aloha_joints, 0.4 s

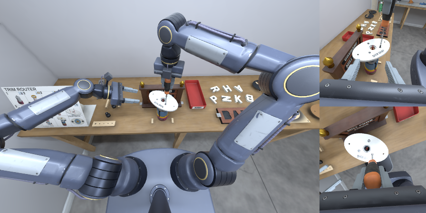R joints 0 25 51 85 -32 95 -109, 398 -60 369, 1 0 -100, -31 -95 0, 29. L joints 72 42 88 116 -5 43 109, 406 102 290, 16 -87 -47, -98 -18 -1, 60. Torso joints 586. Base. Head -3 56. Camera 43 -3 728, 55 -3 -83, -6 -100 0
[1.257, 0.732, 1.540, 2.029, -0.084, 0.750, 1.904, 0.55, -0.001, 0.443, 0.886, 1.475, -0.566, 1.659, -1.910, 0.26, 0.586, 0.000, 0.000, 0.000, -0.056, 0.983]

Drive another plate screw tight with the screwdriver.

[1.256, 0.731, 1.540, 2.028, -0.084, 0.751, 1.905, 0.55, -0.119, 0.395, 0.699, 1.483, -0.494, 1.611, -1.090, 0.00, 0.586, 0.000, 0.000, 0.000, -0.056, 0.982]
